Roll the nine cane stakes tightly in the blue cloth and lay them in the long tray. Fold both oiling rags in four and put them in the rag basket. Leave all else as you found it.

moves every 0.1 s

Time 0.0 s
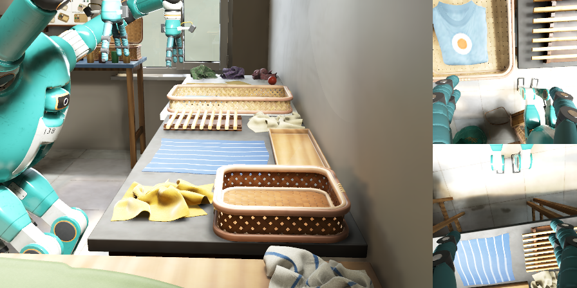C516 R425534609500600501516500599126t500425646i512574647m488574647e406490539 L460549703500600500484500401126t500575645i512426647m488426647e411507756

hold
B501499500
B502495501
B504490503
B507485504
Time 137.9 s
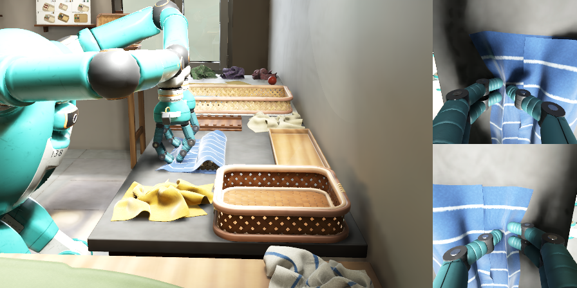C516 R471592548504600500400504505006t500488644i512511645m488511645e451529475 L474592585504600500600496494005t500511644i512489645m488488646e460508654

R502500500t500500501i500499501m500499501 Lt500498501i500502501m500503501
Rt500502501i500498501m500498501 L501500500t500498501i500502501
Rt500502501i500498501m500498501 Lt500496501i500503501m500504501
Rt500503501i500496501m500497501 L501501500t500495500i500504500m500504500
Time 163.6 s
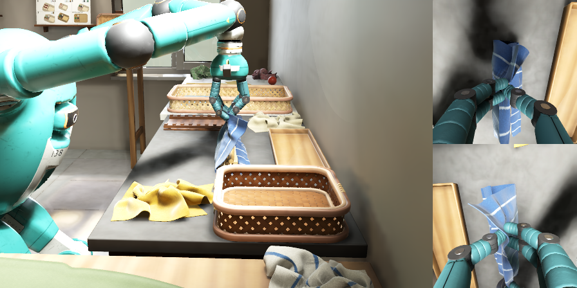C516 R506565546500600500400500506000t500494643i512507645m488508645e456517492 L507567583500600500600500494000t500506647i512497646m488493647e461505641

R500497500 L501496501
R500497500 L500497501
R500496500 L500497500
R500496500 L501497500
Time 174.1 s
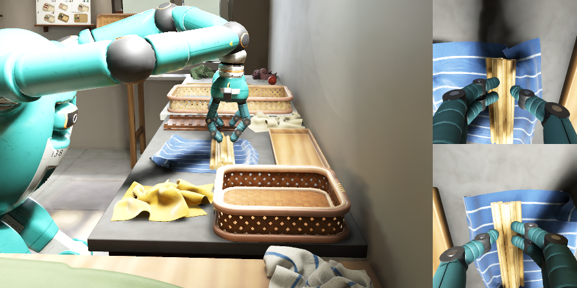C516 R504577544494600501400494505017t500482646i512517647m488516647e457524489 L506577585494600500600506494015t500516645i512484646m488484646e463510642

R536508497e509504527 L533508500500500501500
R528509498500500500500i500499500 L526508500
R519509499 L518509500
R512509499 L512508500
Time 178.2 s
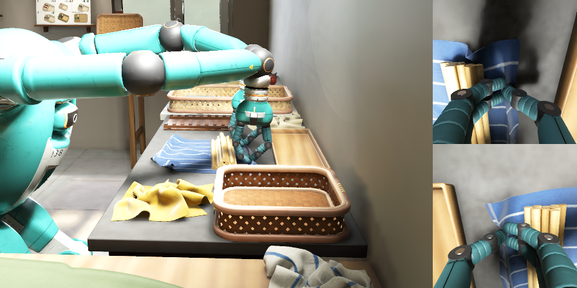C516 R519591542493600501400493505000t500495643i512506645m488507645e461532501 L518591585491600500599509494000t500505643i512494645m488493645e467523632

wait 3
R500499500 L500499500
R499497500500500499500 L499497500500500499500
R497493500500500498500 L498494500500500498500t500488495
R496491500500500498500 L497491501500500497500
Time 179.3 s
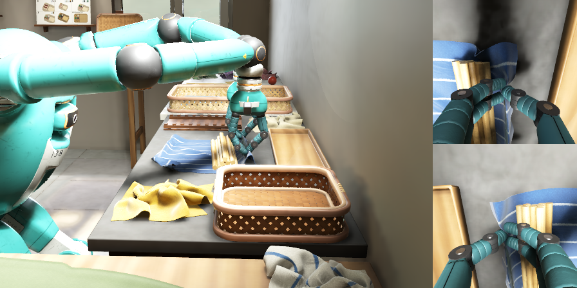C516 R517585543498600501400498505000t500495643i512506645m488507645e459528496 L517586585498600500600502494000t500504643i512493646m488492645e466517637

R497493500500500499500 L498493500
R498495500500500499500 L499495500500500499500
R499499500 L500499500500500499500
L500499500
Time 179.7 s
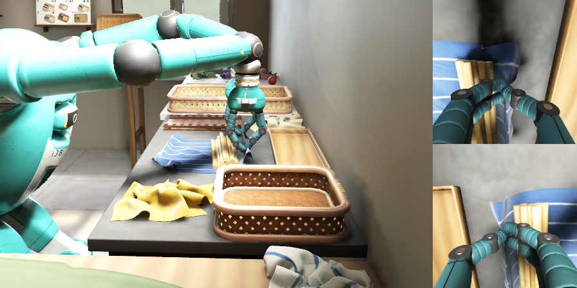C516 R516583543500600500400500505000t500495643i512506645m488507645e459527494 L516583585500600500600500494000t500504643i512493646m488492645e465515638

hold
hold
hold
hold
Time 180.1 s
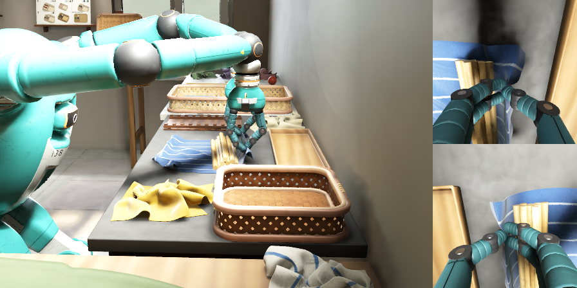C516 R516583543500600500400500505000t500495643i512506645m488507645e459527495 L516583585500600500600500494000t500504643i512493646m488492645e465515638

hold
hold
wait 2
R499500500500500499500 L499500500
R498499500500500498500 L498499500500500498500
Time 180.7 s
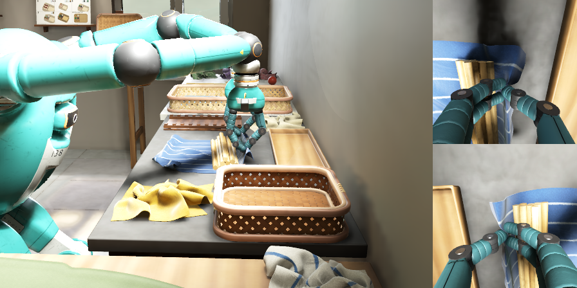C516 R516583543501600500400501505000t500495643i512506645m488507645e459527494 L516583585500600500600500494000t500504643i512493646m488492645e465515638

R496499500500500497500 L496498500500500497500
R494498500499500496500 L494498501500500496500
R493498500499500495500 L493498501500500495500
R493498500500500495500 L493497501499500495500
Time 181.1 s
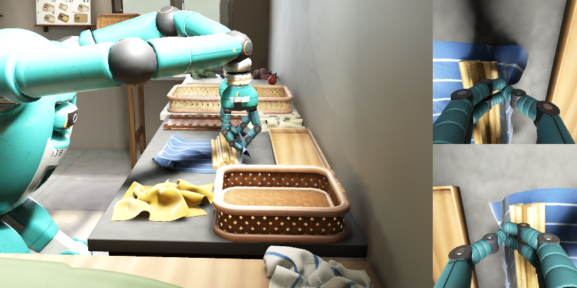C516 R513582543507600499400507505000t500495643i512506645m488507645e457525490 L513582585507600500600493494000t500504643i512493646m488492645e464512642

R493499499500501495500 L493498500499500495500
R492499500500501496500 L492499500500500496500e495490506
R492500500500500496500 L492499500500500496500
R492500500500499496500 L492499501500500496500
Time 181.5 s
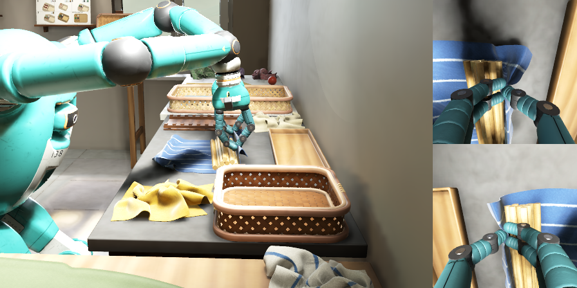C516 R510582543514599499401514505000t500495643i512506645m488507645e455525485 L510582585514599499599486494000t500504643i512493646m488492645e462508646

R493500501500500496500 L493500501500500496500
R493501501500500496500 L493501500500500496500
R493502500500500496500 L492501500500500496500
R493502500500500496500 L492500500499500496500
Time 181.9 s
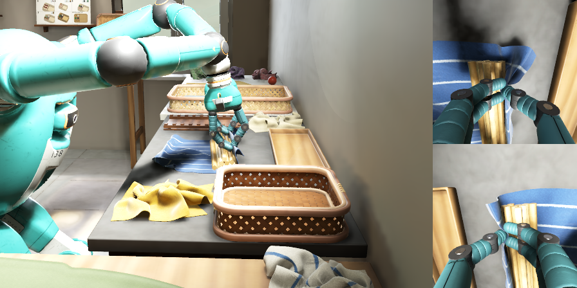C516 R507583543520598499402520505000t500495643i512506645m488507645e454524482 L507582586520598499598480494000t500504643i512493646m488492645e460506648

R493501500500500496500 L493500500499500496500
R494500500500500496500 L493501501500500496500
R495501500500500497500 L495501501
L497500500500500498500
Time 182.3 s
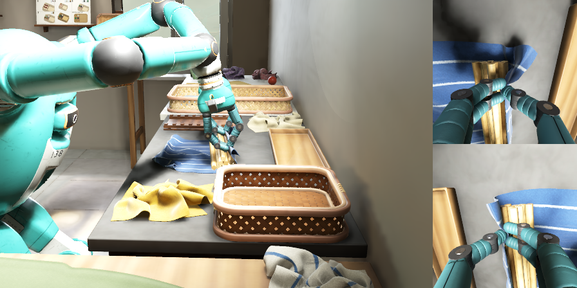C516 R504583543525597499403525505000t500495643i512506645m488507645e452524479 L504582586525597499597475494000t500504643i512493646m488492645e459504650

R499500500 L499500500
hold
hold
hold
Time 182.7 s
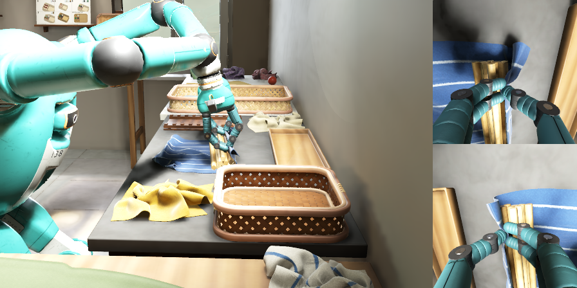C516 R504583543525597499403525505000t500495643i512506645m488507645e452524479 L504582586526597498596474495000t500504643i512493646m488492645e459504651

hold
hold
R500500500499500499500
hold
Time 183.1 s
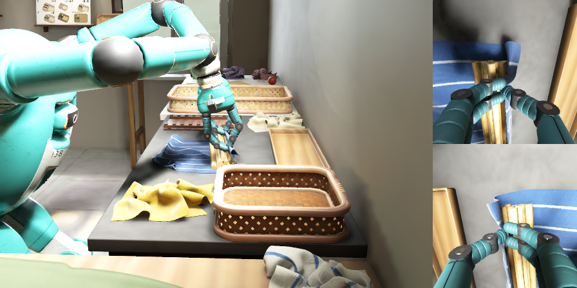C516 R504583543526597499404526505000t500495643i512506645m488507645e452524479 L504582586526597499596474495000t500504643i512493646m488492645e459504651

R500500500500500500500
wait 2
R499500500 L499500500
R498501500 L498500500
R497501500 L497500500
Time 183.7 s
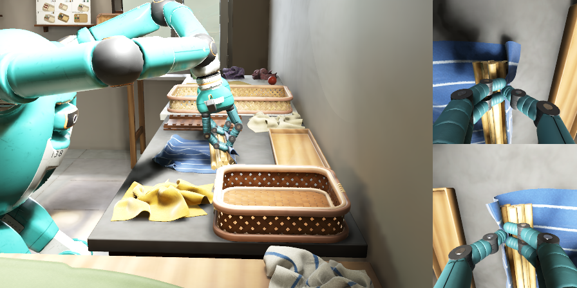C516 R504583543526597499404526505000t500495643i512506645m488507645e452524479 L504583586526597499596474495000t500504643i512493646m488492645e459504651

R497500500 L497501500
R497500500 L497501501
R497500500t500510495i500491496m500491496 L497501501
R497500500t500504498i500496498m500495498 L498500500
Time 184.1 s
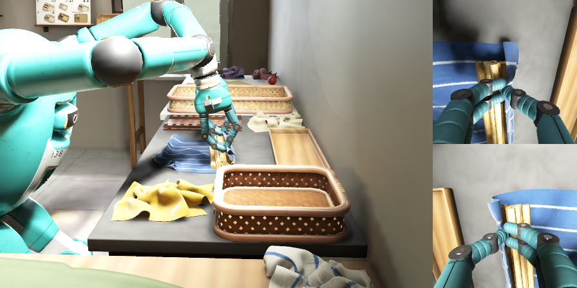C516 R503583543526597499404526505000t500495643i512506645m488507645e452524478 L502583586526597498596474494000t500504643i512493646m488492645e458504651

Rt500495502i500503501m500503501 L499500500
R499499500t500492502i500506501m500505501
Rt500489502i500509501m500508501
R499498500t500492501i500507501m500506501
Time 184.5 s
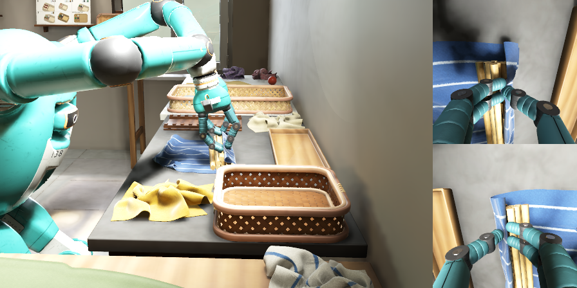C516 R502583543526597499404526505006t500488645i512511646m488511646e452524478 L502583586526597499596474495000t500504643i512493646m488492645e458504651

R499498500t500495501i500505501m500505501e500495502
R500497500500500501500t500498500m500503500
R500496500500500502500t500497500i500503500m500503500
R500495500500500503500
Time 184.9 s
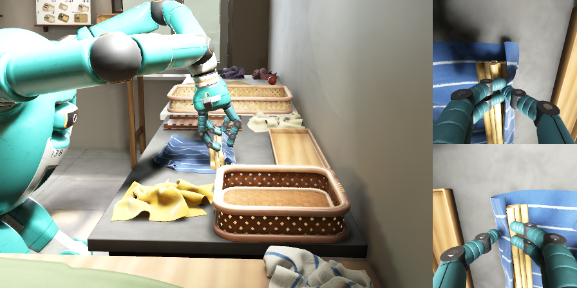C516 R502582543524597499403524505016t500483645i512516647m488516647e452522479 L502583586526597499596474495000t500504643i512493646m488492645e458504651

R500494501t500497500i500503500m500503500
R499494501500500502500
R497495500500500503500t500497500i500503500m500503500
R494495500500500503500t500498500
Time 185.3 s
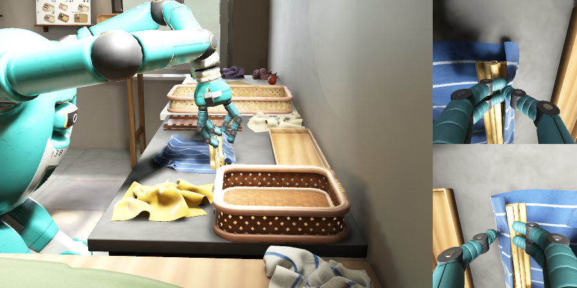C516 R501579544521598499402521505022t500480645i512519647m488519647e452521479 L502583586526597499596474495000t500504643i512493646m488492645e458504651

R490495500500500503500t500498500i500502500m500502500
R488496500500500503500
R487497501501500503500t500499500i500502500m500502500
R487497501501500503500i500501500
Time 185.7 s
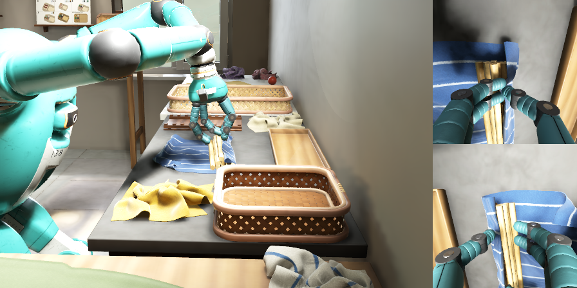C516 R496577544517599499402517505026t500478646i512521647m488521647e451520478 L502583586526597499596474494000t500504643i512493646m488492645e458503651

R489497500500500502500m500501500
R492498500
R496499500500500501500
hold
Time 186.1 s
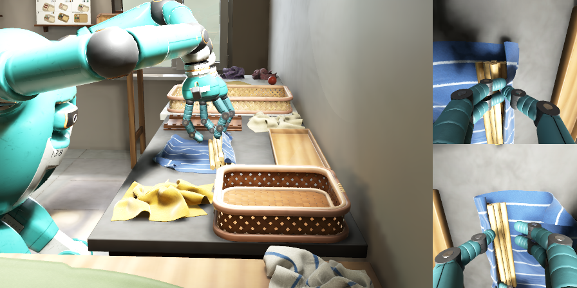C516 R492576544514599500401514505027t500477646i512521647m488522647e450520477 L502583586526597498596474495000t500504643i512493646m488492645e458503651

R500500500
hold
hold
hold
R501500500500500501500
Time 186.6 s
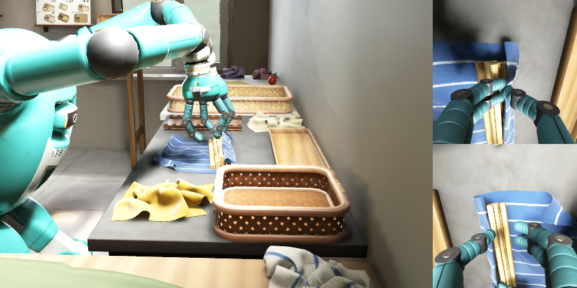C516 R492576544514599500401514505027t500477646i512521647m488522647e451520478 L502583586526597499596474495000t500504643i512493646m488492645e458503651

R502500500500500502500
R503500500500500503500 Lt500493496i500508497m500508497
R504500500500500503500 L499499500t500503500i500500499m500500499
R505500500500500504500 Lt500509502i500494501m500495501
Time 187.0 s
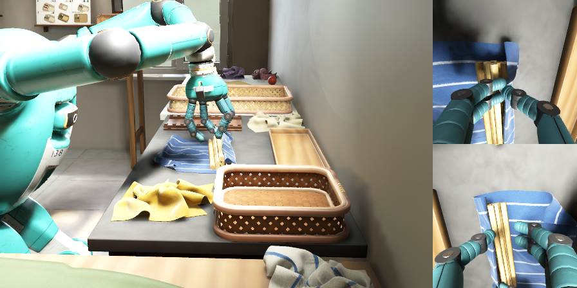C516 R494576544510599500401510505027t500477646i512521647m488522647e451520479 L502583586526597499596474494000t500505643i512494646m488492645e458503651

R505500500500500504500 Lt500510502i500493501
R506500500500500504500 L500499500500500501500t500511502i500491501m500492501
R507500499500500505500 L500498500500500502500t500506501m500495501
R507501500500500505500 L500497500500500504500t500504500m500495500
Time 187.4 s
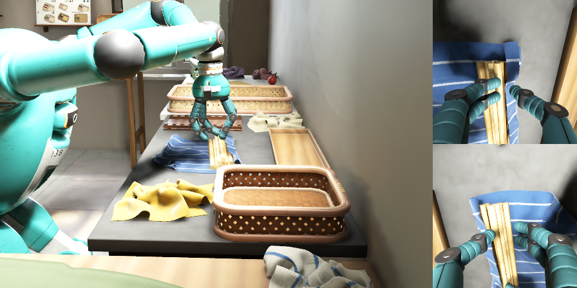C516 R496576544504600500400504505027t500477646i512521647m488522647e453521482 L502582586525597499597475494012t500515645i512486646m488487646e458503651

R507501500501500505500 L501495500500500505500t500503500i500496500m500496500
R507501500501500505500 L501494500501500506500
R507501500500500506500 L501495500501500507500t500503500i500497500m500497500
R508502499500500506500 L501495500500500508500i500498500
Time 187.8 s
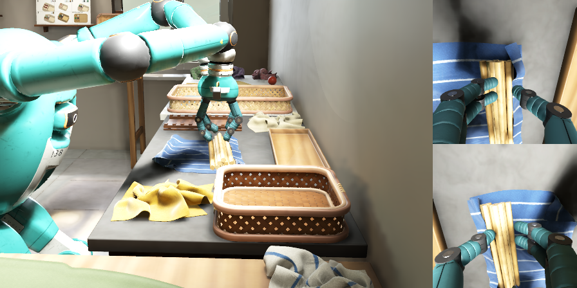C516 R499577544496600501400496505027t500477646i512521647m488522647e455523486 L502580586517599499598483494019t500519645i512482647m488482646e459504650

R507502500500500505500 L502495500500500508500t500503500i500498500m500498500
R506503500500500504500 L502497500500500509500t500502500m500498500
R506503500500500505500 L503499500500500510500i500498500m500498500
R505504499500500505500 L504502500501500511500t500501500
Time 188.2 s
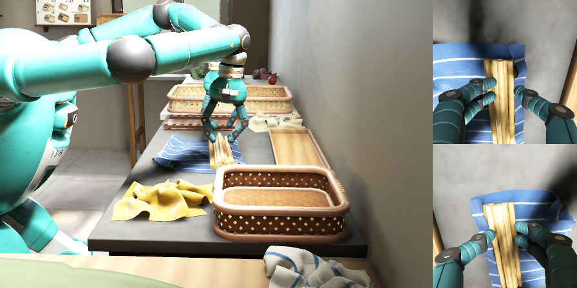C516 R502578543487599501401487505027t500477646i512521647m488522647e457525490 L502578586502600499600498494025t500522645i512480647m488480646e461507647

R505505500500500504500 L505503500501500512500t500501500
R505504499500500504500e502500508 L505502499500500512500i500499500m500499500
R504504500500500503500 L504502499500500511500
R503502501500500502500 L503502500501500508500
